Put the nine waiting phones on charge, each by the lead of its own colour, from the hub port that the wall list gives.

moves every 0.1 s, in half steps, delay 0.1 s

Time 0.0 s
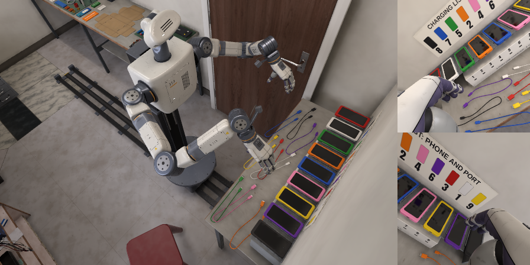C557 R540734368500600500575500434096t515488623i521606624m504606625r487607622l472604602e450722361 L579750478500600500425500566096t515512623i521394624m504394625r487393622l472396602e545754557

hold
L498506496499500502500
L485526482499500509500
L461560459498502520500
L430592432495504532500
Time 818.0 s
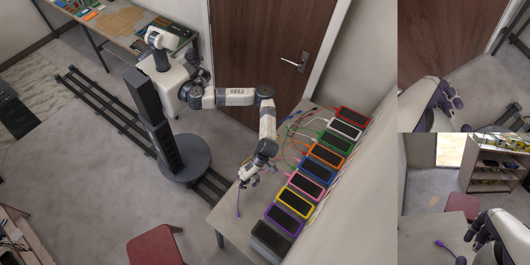C557 R530787355510593465403502477013t517527606i518566608m507543574r490540566l479539559e558752461 L477830570493574433423453456014t517474606i517433608m507457574r490460566l479461560e388823591

R474590462499508502500
R488604477
R494604483
R496594486e494524483
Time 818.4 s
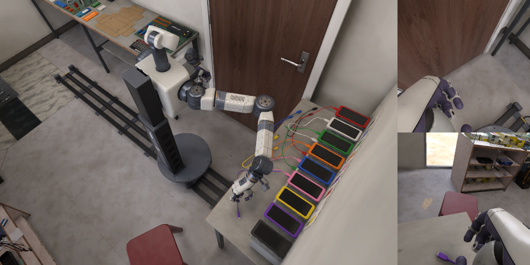C557 R523804346506593463401500484013t517527606i518566608m507543574r490540566l479539559e557758451 L477830570493574433423453456014t517474606i517433608m507457574r490460566l479461560e388822591

R496574491e495518485
R499542497e498508492
R500514500e499504495
hold
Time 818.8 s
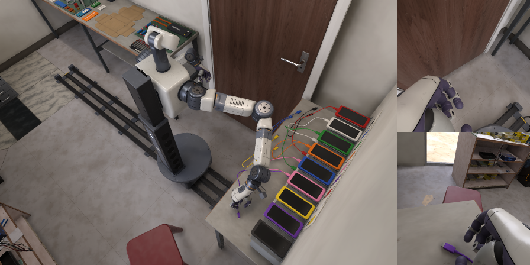C557 R522820344506593463401500484013t517527606i518566608m507543574r490540566l479539559e555762447 L477830570493574433423453456014t517474606i517433608m507457574r490460566l479461560e388823592

hold
R490526485500508500500
R483550474500514500500
R483556474500512500500
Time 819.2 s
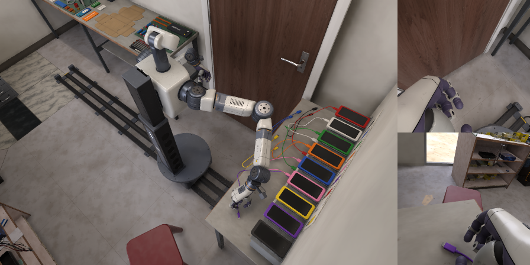C557 R521822343505593463401500486013t517527606i518566608m507543574r490540566l479539559e555763446 L477830570493574433423453456014t517474606i517433608m507457574r490460566l479461560e388823591

R488548484500508500500
R494534494
R498524499
R502514501
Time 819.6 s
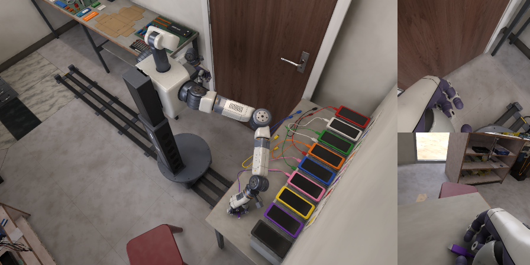C557 R518832339503593463400500493013t517527606i518566608m507543574r490540566l479539559e552767439 L477830570493574433423453456014t517474606i517433608m507457574r490460566l479461560e388823592

hold
hold
Rt500505500i500495500
hold
Ri500495500
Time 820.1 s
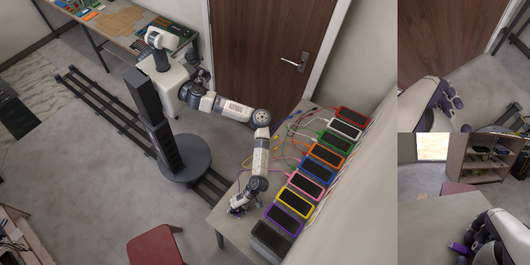C557 R519833339503593463400500492012t517528606i518565608m507543574r490540566l479539559e552768439 L477830570493574433423453456014t517474606i517433608m507457574r490460566l479461560e388823592

Ri501495500
Ri501495500
Rt500498500i501495500
Rt499497500i500495500
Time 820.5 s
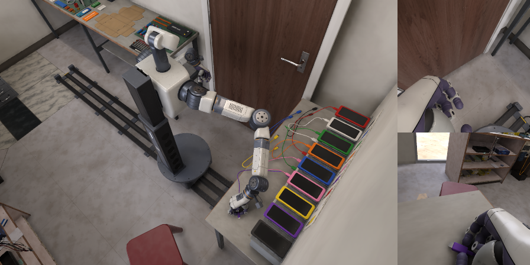C557 R519833339503593463400500492004t518532606i519559608m507543574r490540566l479539559e552768439 L477830570493574433423453456014t517474606i517433608m507457574r490460566l479461560e388823591

Rt500498500i499500500
Rt500503500i500498499m500500499r500500499
Rt501507498i501496497m500500497r500500497l501501498
Rt501508497i501494496
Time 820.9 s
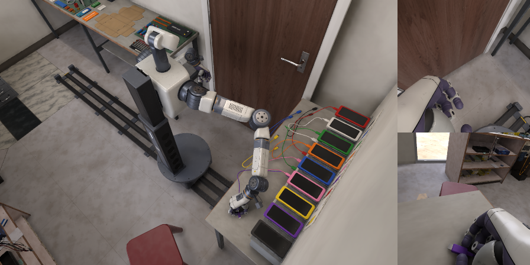C557 R518833339503593463400500492004t518531606i519556607m507543574r490540566l479539559e552768439 L477830570493574433423453456014t517474606i517433608m507457574r490460566l479461560e388823592

Rm500500497r500500497l501500497
R500500500t500507497i502493496m500500497r500500497l500500498
R500496500m500500497r500500497l500500498
R500488500t499505498i501493497m500500497r500500497l500500498
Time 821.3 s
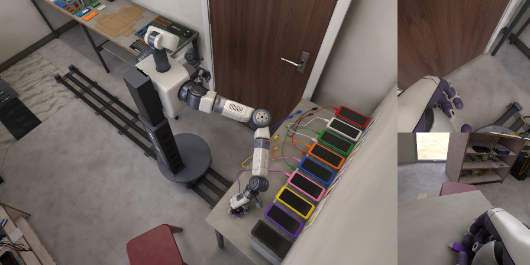C557 R519833339503593463400500492001t519534606i519557607m507543570r490540562l479539556e552768439 L477830570493574433423453456014t517474606i517433608m507457574r490460566l479461560e388823592

R500478500t499502499i500495498m500500497r500500497l500501498
R500470500m500500497l500501498e504484505
R500462500r500501498l500501498e505480503
R500466500m500501498
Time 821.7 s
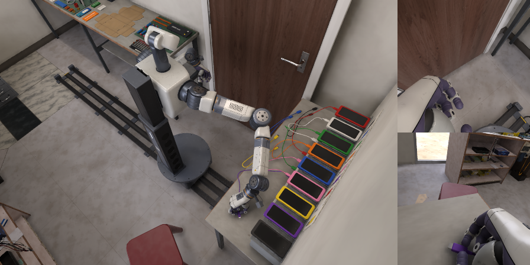C557 R519829339503593463400500492001t518534606i519557608m507543566r491540559l479540554e552766440 L477830570493574433423453456014t517474606i517433608m507457574r490460566l479461560e388823592

Rr499502499
hold
R500500500
R500500500
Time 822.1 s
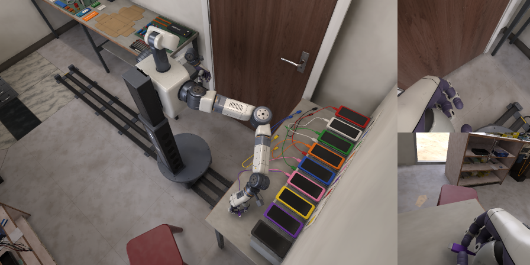C557 R519825339503593463400500492002t518534606i519557608m507544565r490542558l479541552e553764440 L477830570493574433423453456014t517474606i517433608m507457574r490460566l479461560e388823592

R502480504
R508442509500496500500
R513410517500494500500
R514396520498494499500e514468536
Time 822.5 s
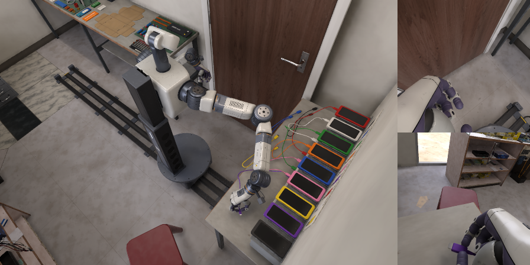C557 R520815341504593463400500490002t518534606i519557608m507544565r490542558l479541552e555762444 L477830570493574433423453456014t517474606i517433608m507457574r490460566l479461560e388823592

R517398519498490499500e512468535
R520408518499482502500t500503498i501494496r500501499l500501499e511470536
R523426516499472502500t500504498i501493496m500500499
R524454514499466502500t500503498
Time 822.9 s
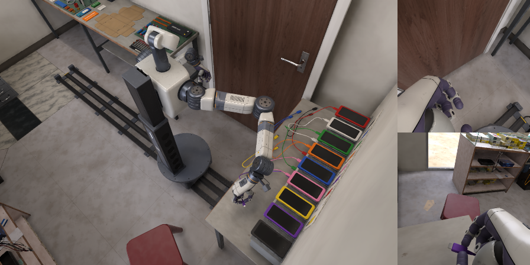C557 R524797344507592462402500481002t518534606i519557608m507544565r490542557l478541552e556757449 L477830570493574433423453456014t517474606i517433608m507457574r490460566l479461560e388822591

R522476510497462501500t500501499i501495498
R520490509497462501500
R521498507497462501500m500500501r500500501l501499501
R521500507497462501500
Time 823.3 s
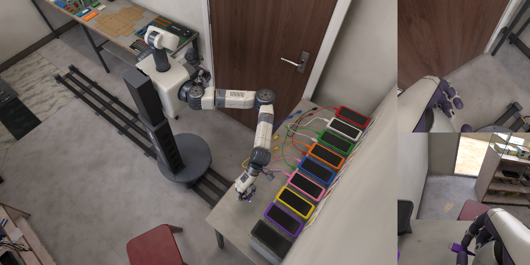C557 R529792347516592464411499455002t518534606i519557608m507544564r490543557l478542552e558752457 L477830570493574433423453456014t517474606i517433608m507457574r490460566l479461560e388823591

R523504504497462501500
R527506502497462501500e499464509
R533516491497468501500e498470499
R538526478498480499500
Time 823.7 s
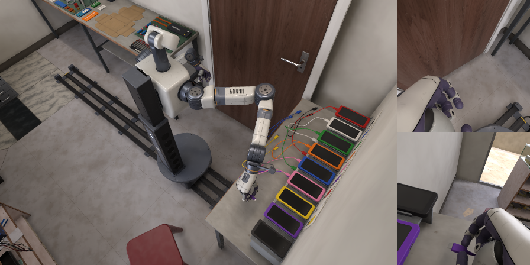C557 R534793348525591468426497433002t518534606i519557608m507544565r490543558l479541553e558746460 L477830570493574433423453456014t517474606i517433608m507457574r490460566l479461560e388823591

R533528475
R520514486500498500500
hold
hold
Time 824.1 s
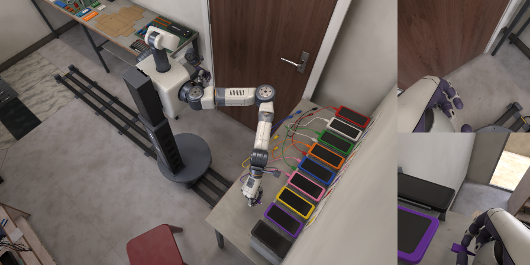C557 R540797344527591470430497429002t518534606i519557608m507544565r490543558l479541553e558745458 L478830570493574433423453456014t517474606i517433608m507457574r490460566l479461560e388823592

hold
hold
hold
R498502499
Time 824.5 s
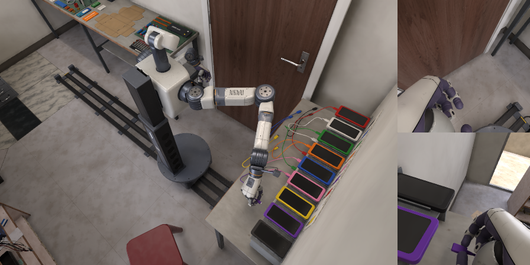C557 R540797344527591470430497429002t518534606i519557608m507544565r490543558l479541553e558745458 L477830570493574433423453456014t517474606i517433608m507457574r490460566l479461560e388823592

R498500499
hold
hold
hold
R512500491501498503500
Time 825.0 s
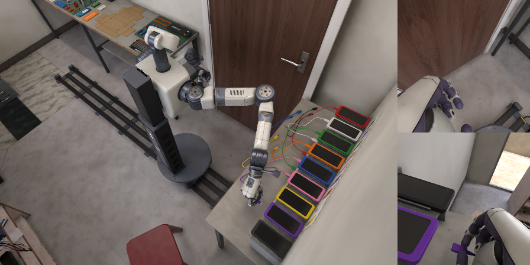C557 R540797344527591470430497429002t518534606i519557608m507544565r490543558l479541553e558745458 L477830570493574433423453456014t517474606i517433608m507457574r490460566l479461560e388823592

R523500481504496505500
R524500479
R519500483502498504500
hold
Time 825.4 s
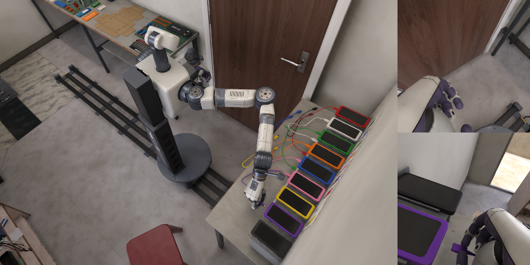C557 R543797341526592472431497427002t518534606i519557608m507544565r490543558l479541553e558746455 L477830570493574433423453456014t517474606i517433608m507457574r490460566l479461560e388823592

hold
R500500500
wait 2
R503500499
R504500498
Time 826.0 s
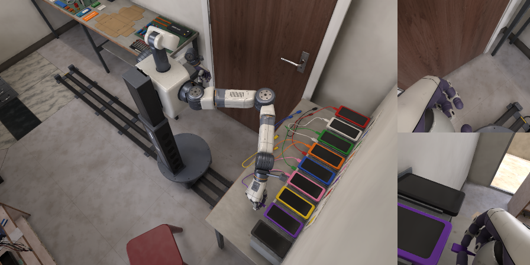C557 R544797340525593472432496427002t518534606i519557608m507544565r490543558l479541553e558747454 L477830570493574433423453456014t517474606i517433608m507457574r490460566l479461560e388823592

R505500496
R505502496
R505500496
R507500495501500498500
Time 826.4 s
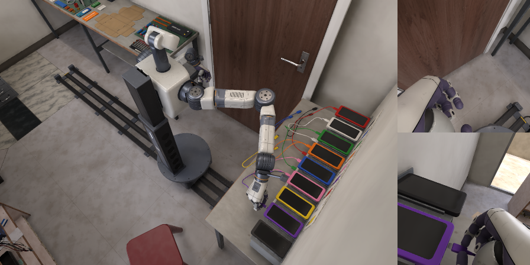C557 R545797339525593472432496427002t518534606i519557608m507544565r490543558l479541553e557748454 L477830570493574433423453456014t517474606i517433608m507457574r490460566l479461560e388823592

hold
Rt501502499i501495496
Rt501503499i501494496m500500499r500500499l500501499
Rt501504498i501493495
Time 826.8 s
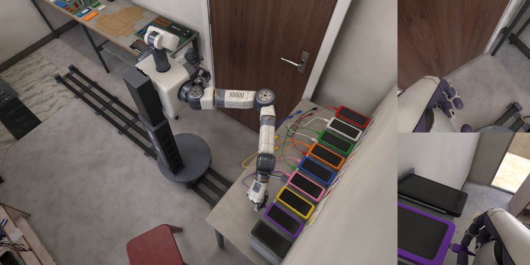C557 R546797339526593473432497427002t517534606i519557608m507544565r490543558l479541553e557747453 L477830570493574433423453456014t517474606i517433608m507457574r490460566l479461560e388823592

Rt501505498r500501498
Rt502509496i502489494r500500499
R504500498500502500500t503518489i504481486m500500501r500500501l500499501
R506500497500506500500t504527480i505474477
